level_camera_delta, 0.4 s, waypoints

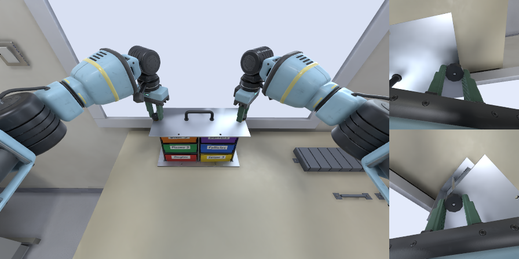R 183 381 468, 0 100 -2, -60 -1 -80, 32. L -149 379 472, 0 100 1, -92 -1 40, 31. Base. Head 0 44. Camera 594, 0 70 72, 100 0 0

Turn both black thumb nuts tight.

R500500499500497500514 L500500499500497500515 B500500500 E499500
